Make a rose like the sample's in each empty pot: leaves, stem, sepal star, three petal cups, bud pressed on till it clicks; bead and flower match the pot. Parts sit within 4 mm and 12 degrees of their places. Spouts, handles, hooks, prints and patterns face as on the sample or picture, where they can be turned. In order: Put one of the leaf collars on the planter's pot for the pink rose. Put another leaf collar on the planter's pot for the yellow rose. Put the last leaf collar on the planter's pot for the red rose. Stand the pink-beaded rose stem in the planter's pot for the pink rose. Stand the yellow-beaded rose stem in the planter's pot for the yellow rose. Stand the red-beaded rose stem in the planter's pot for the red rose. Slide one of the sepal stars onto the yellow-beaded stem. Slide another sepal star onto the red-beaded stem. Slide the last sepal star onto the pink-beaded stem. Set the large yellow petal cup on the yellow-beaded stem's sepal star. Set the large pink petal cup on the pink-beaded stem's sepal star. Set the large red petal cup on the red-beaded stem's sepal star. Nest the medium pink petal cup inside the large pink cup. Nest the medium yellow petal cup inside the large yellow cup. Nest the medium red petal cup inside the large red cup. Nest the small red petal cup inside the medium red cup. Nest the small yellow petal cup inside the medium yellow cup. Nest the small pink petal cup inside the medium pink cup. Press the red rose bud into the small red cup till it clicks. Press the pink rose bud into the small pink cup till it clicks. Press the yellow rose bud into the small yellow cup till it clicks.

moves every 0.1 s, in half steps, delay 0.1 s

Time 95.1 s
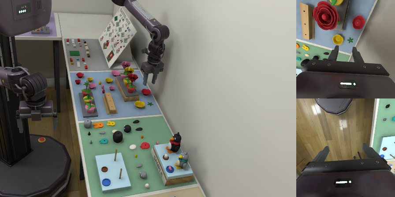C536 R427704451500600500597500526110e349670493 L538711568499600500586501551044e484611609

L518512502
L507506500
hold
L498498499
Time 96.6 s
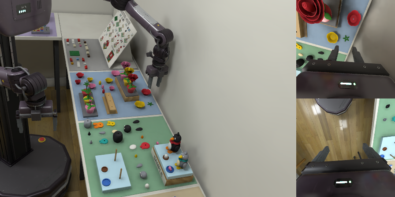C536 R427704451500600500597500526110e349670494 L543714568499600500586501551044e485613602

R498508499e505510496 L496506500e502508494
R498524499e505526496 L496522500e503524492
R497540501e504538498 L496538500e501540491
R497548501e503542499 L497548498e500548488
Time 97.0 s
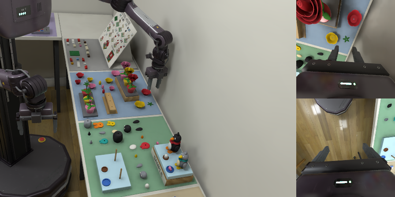C536 R427708451500600500597500526110e349672493 L543718568499600500586501551044e486615602

R498550499e503542499 L498548499e500548488
R497544498e504542498 L497542501e501546491
R496540500e504542498 L496538500e500544493
R496538500e504542498 L496536500e500542496
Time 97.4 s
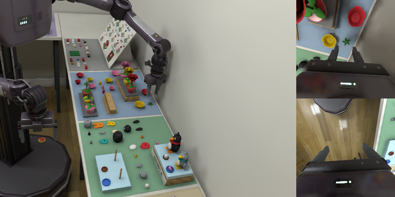C536 R427718451500600500597500526110e349682494 L543729568499600500586501551044e485625601

R497536501e505542496 L497534501e500540496
R498526499e508540495 L497524501e501534498
R498512499e508524495
Re505506496
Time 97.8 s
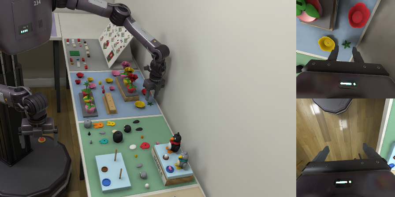C536 R427725451500600500597500526110e349691493 L543736568499600500586501551044e486634602

hold
L496500500
hold
hold
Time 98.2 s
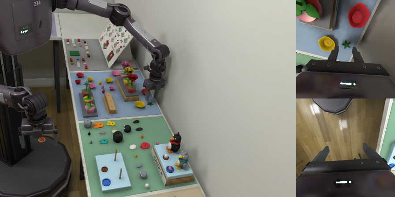C536 R427725451500600500597500526110e349691493 L543735568499600500586501551044e486634602

hold
hold
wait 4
L497510501
L498524499
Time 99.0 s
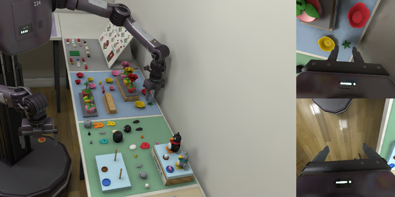C536 R427725451500600500597500526110e349691493 L543736568499600500586501551044e486634602

L498532499
L497534501500502500500
L497526501
L496516500
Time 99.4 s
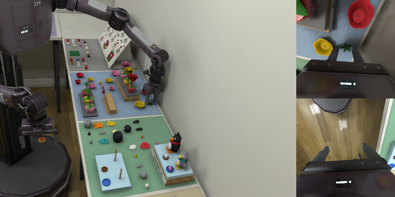C536 R427725451500600500597500526110e349691493 L544743568499600500586501550044e485638598

hold
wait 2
L496498500500500500497
hold
hold
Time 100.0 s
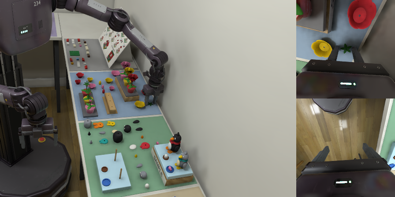C536 R427725451500600500597500526110e349691493 L544744568499600500587501550044e485639597

hold
L497498501500500500497
hold
L497498501501500498497
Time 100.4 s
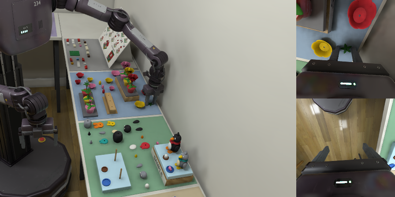C536 R427725451500600500597500526110e349691493 L544744568499600500587501550038e485639597

hold
L496498500500500500497
hold
hold
hold
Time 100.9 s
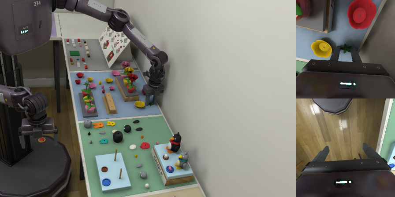C536 R427725451500600500597500526110e349691493 L544744568500600500587500550035e485639597

R497494501 L496494500
R497482501e506484499 L496482500e501486491
R498468499e506466499 L497466501e501468491
R497456498e506458499 L497452501e502458494
R496450500e505460496 L496446500e501456498
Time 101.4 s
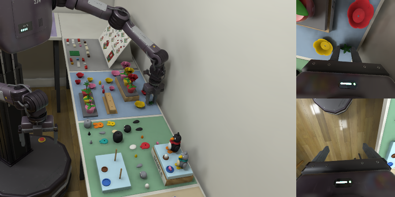C536 R427721451500600500597500526110e349688493 L544741568500600500587500550035e485635597

R497452501e505460496 L496450500e500458496
R498458499e505460496 L496456500e501462491
R498460499e507460497 L496458500e501464491
R498460499e504460498 L497458498e501464491
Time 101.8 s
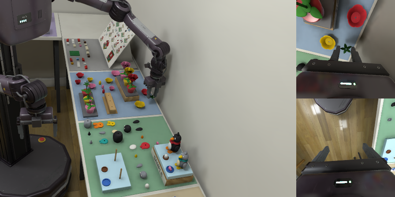C536 R427711451500600500597500526110e350679493 L544730568500600500587500550035e485625598

R498466499e503460499 L496464500e499466487
R497478501e502464501 L496476500e499474483
hold
L497498501
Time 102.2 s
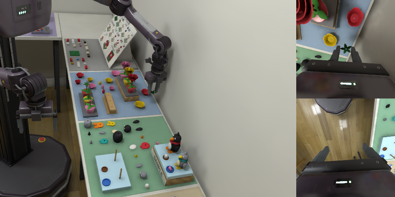C536 R427704451500600500597500526110e349670493 L544723568500600500587500550035e485618597

hold
hold
R497498498
L486494496
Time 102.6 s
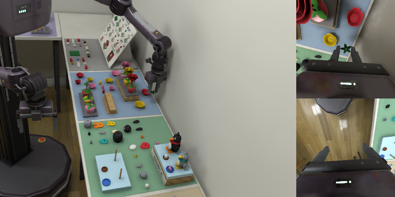C536 R427704451500600500597500526110e349670493 L544723568499600500587500550035e485618596

L466492486500502500500
L447490475500506500500
L427486465500508500500
L413484458500510500500
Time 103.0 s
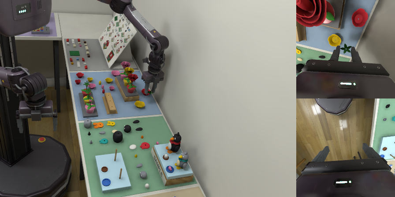C536 R427704451500600500597500526110e349670493 L538722565500600500588500548035e484617602

L406484454500510500500
L404484453500510500500
L406484454500510500500
L409486456499510502500e500496504
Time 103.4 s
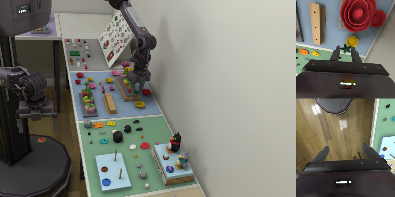C536 R427704451500600500597500526110e349670493 L518719556500600500591500542035e483616611

L413486458499508502500
L414486457500508500500
L408486455500510500500
L406486454500510500500
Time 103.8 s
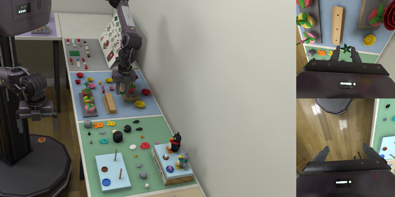C536 R427704451500600500597500526110e349670493 L499716546500600500593500535035e482616611

L406486454500510500500
L409486456499510502500
L417488459499508502500e506510457
L428492464500508500500e509502453
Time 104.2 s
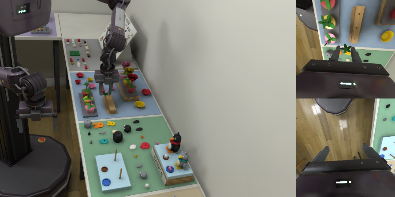C536 R427704451500600500597500526110e349670493 L480714536500600500596500528035e483619605

L443492473502506501500e509494456
L457494482502504501500e507494464
L471496489500504500500e503496476
L483498494
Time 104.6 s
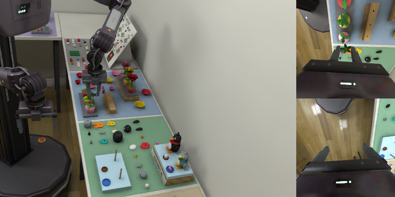C536 R427704451500600500597500526110e349670493 L467712530500600500597500524035e485618596

L492498497
L496500500
hold
hold
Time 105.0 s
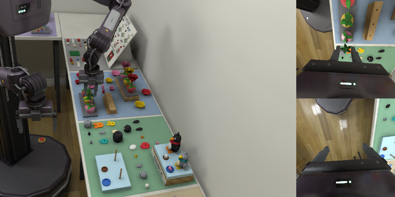C536 R427704451500600500597500526110e349670493 L465712529500600500597500523035e485619595

hold
hold
L499498502
L501500503
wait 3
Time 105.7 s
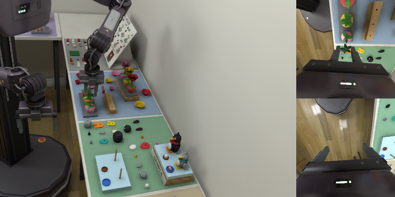C536 R427704451500600500597500526110e349670493 L465712529500600500597500523035e485619595

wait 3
L496500510
L494504517
L494506517
L494506513
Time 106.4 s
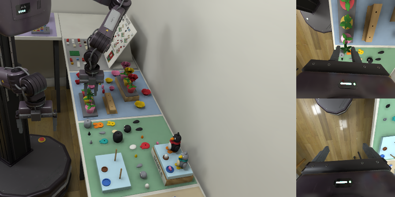C536 R427704451500600500597500526110e349670493 L464713531500600500597500523035e485619597

L497508508
L498510503
L497508501
L497508501
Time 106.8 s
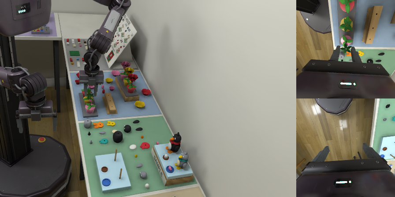C536 R427704451500600500597500526110e349670493 L464715532500600500597500523035e484619598

L499508502
L499508502
hold
hold
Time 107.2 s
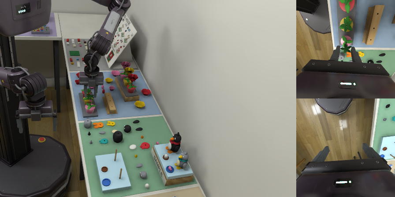C536 R427704451500600500597500526110e349670493 L464717532500600500597500523035e484620598

L498500499
hold
L497500501
L498508503
L497518505
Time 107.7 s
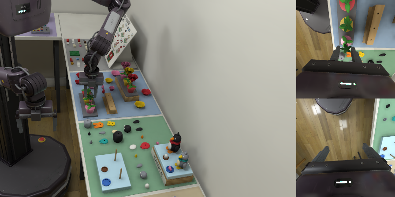C536 R427704451500600500597500526110e349670493 L464718532500600500597500523035e484621598

L498520503
L499516502500500500509
L499508502
hold
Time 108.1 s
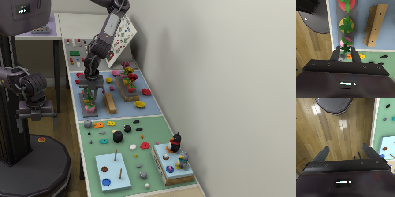C536 R427704451500600500597500526110e349670493 L464722533499600500597500523035e483622598

hold
hold
hold
hold
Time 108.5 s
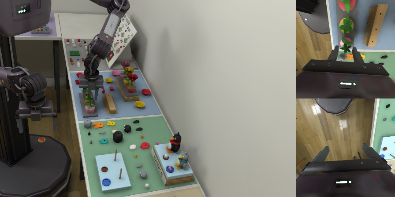C536 R427704451500600500597500526110e349670493 L464722533499600500597500523044e483622598

hold
L501478503
L508456505500500500518
L535452515
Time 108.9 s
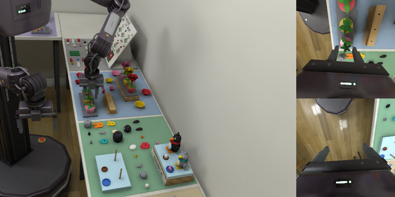C536 R427704451500600500597500526110e349670493 L465717533499600500597500523044e484620599

L561460527500502500500
L577472532
L584484535500502500500e501470536
L591496539500504500500e499472531
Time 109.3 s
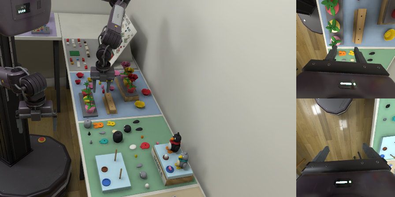C536 R427704451500600500597500526110e349670493 L481711540499600500598501522062e484614608

L596506540
L596520540
R497500501 L594532539501502498500
L589540538
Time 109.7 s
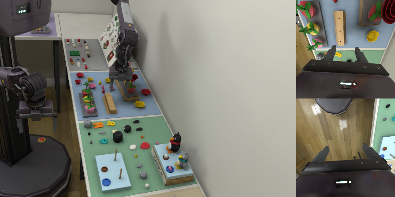C536 R427704451500600500597500526110e349670493 L500714548499600500598501520062e483612611

L586544536498502499500
L580550535498502499500
L572554532501504498500
L558548525
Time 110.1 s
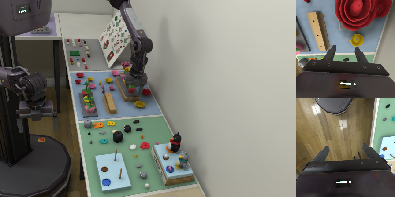C536 R427704451500600500597500526110e349670493 L519725556499600500598501518062e484615608

L544538516
L530530512
L518522509
L507512504
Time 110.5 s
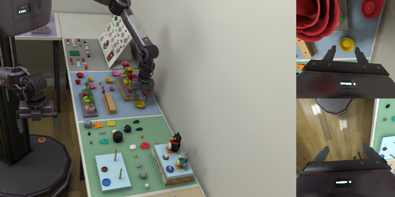C536 R427704451500600500597500526110e349670493 L528733560499600500599501517062e484620601

hold
L498498499
hold
hold
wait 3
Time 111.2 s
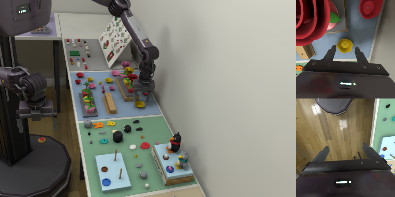C536 R427704451500600500597500526110e349670493 L529735560499600500599500517062e484621599

L496496500
hold
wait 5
L494514498
L494528498
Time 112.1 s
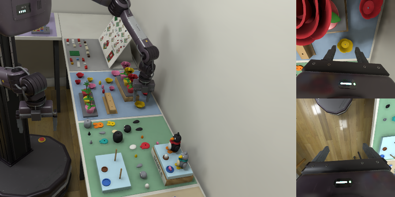C536 R427704451500600500597500526110e349670493 L529735560499600500599500517062e484621599

L494528498
L497520498
hold
L497500501
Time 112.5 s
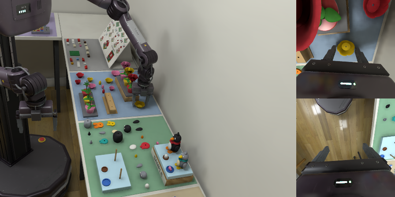C536 R427704451500600500597500526110e349670493 L528740559499600500599501517062e483624596

L497498501
L497498501498500499497
L497498501498500499496
L497498501500500500500
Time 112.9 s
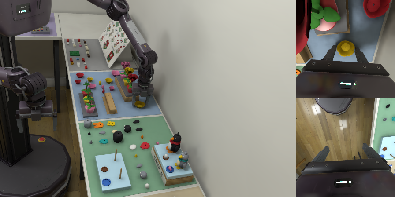C536 R427704451500600500597500526110e349670493 L529741559500600500599500517062e483625596

hold
hold
L497496501500500500497
hold
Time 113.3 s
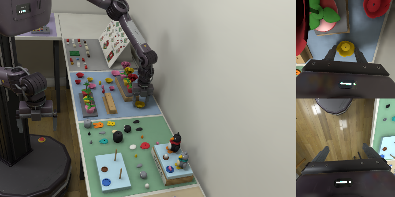C536 R427704451500600500597500526110e349670493 L529741560499600500599501517058e483625596

L497498501500500500497
hold
hold
hold
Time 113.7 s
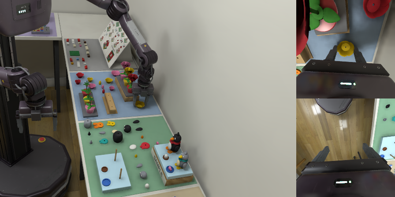C536 R427704451500600500597500526110e349670493 L529741560499600500599501517053e483625596

hold
L494476498
L489452498500502500500e509466523
L474432495500506500500
L456424491500510500500
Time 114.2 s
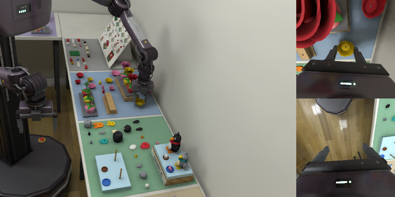C536 R427704451500600500597500526110e349670493 L527734559499600500599501516053e484621599

L439424487500514500500
L427432484500518500500
L418442480500520500500
L411452479500522500500
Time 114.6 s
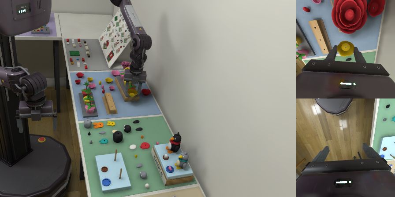C536 R427704451500600500597500526110e349670493 L511717556500600500600500502053e483611613

L404466479502524501500
L402476478502524501500
L401482477500524500500e502496497
L401484477499522502500e505496489
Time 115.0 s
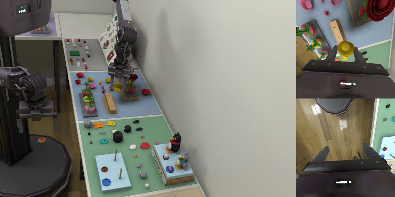C536 R427704451500600500597500526110e349670493 L493712551500600500599500487053e482610616

L398486478499522502500
L401488477500524500500
L409490480502524501500
L418492483502520501500
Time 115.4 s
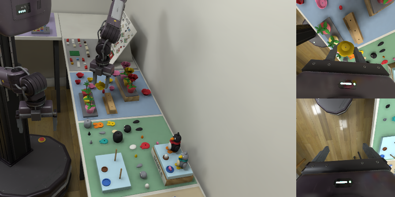C536 R427704451500600500597500526110e349670493 L470709546500600500594500467053e483611612

L433496486500516500500
L448498488499512502500
L462498492499510502500
L476500497500506500500
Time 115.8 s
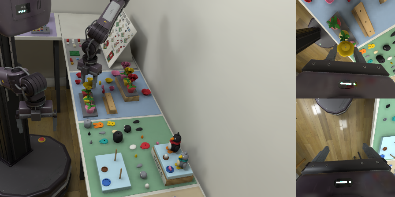C536 R427704451500600500597500526110e349670493 L459708543499600500591501459053e484613608

L487500499
hold
hold
L497498501
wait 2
L498500499
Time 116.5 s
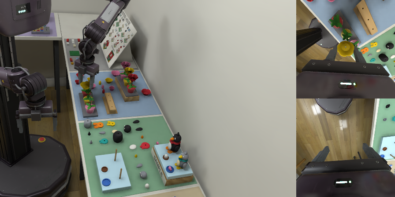C536 R427704451500600500597500526110e349670493 L457709543499600500590500457053e484614606

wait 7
L499500502
hold
hold
hold
hold
hold
hold
L505502515
L511504528
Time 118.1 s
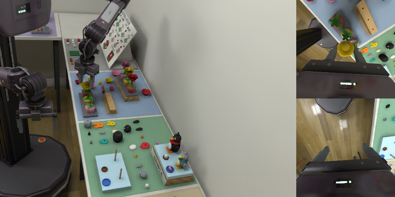C536 R427704451500600500597500526110e349670493 L457709544499600500590500457053e484614608

L511506528
L508508521
L502508511
L499508502
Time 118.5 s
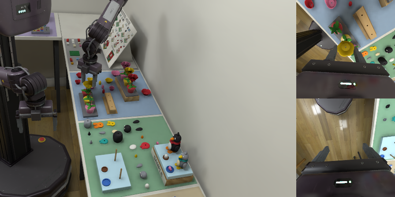C536 R427704451500600500597500526110e349670493 L459711549499600500590501457053e483613613

L498508499
L498508499
L498508499
L497508501
